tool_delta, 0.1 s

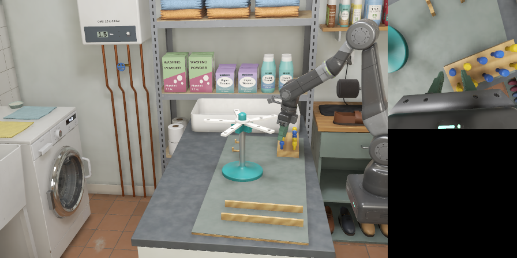R 363 718 1757, -15 98 9, 50 0 87, 42. Base. Camera 819, -1 36 93, 100 4 0

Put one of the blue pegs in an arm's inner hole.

R499500507500500500495 B500500500
